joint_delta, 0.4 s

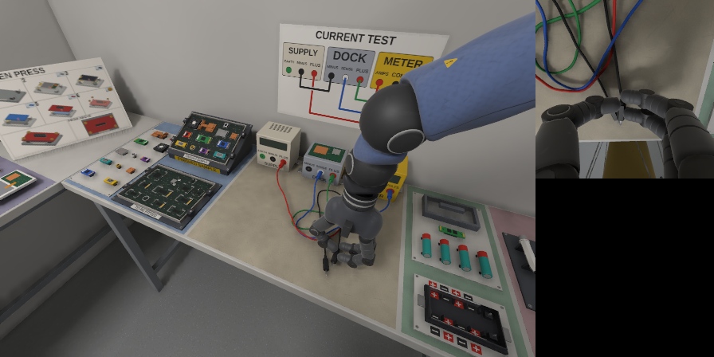R joints 129 10 -121 133 -49 14 -60, 487 36 26, 0 0 -100, -4 -100 0, 1, tips 0 -18 159, 15 3 160, -15 9 161. Torso joints 565. Camera 130 37 529, 67 36 -65, 47 -88 0

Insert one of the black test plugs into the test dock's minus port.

R504503505499498508510499t500511495i500494496m500489495
